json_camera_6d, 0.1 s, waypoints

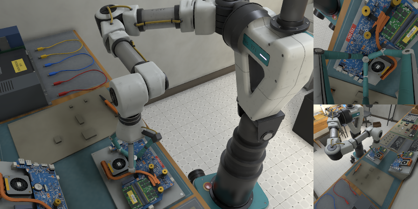R -70 185 817, 0 74 67, -86 34 -38, 16, tips 0 -14 168, 12 7 167, -13 7 167. Base. Camera 694, 0 -74 -68
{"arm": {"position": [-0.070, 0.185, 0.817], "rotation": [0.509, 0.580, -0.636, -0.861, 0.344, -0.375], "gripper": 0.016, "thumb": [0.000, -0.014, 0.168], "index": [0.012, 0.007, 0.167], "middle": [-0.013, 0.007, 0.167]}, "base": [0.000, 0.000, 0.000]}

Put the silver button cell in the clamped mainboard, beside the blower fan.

{"arm": {"position": [-0.070, 0.185, 0.817], "rotation": [0.511, 0.581, -0.633, -0.860, 0.347, -0.375], "gripper": 0.001, "thumb": [0.000, -0.011, 0.166], "index": [0.010, 0.006, 0.166], "middle": [-0.011, 0.006, 0.166]}, "base": [0.000, 0.000, 0.000]}
